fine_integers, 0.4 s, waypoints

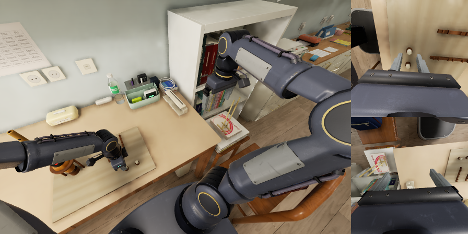R 318 -387 1102, 0 0 -100, 0 100 0, 110. L 389 65 827, 0 1 -100, 100 0 0, 38. Base. Camera 40 -39 1480, 57 -32 -76, -49 -87 0
31838,-38703,110182,-8,-31389,-26,11000,38873,6537,82679,-22146,-22214,-73,3812,0,0,0

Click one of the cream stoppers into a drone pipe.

31818,-38695,110191,-8,-31390,-16,11000,38799,6416,82173,-22162,-22262,-2,3673,5,7,0
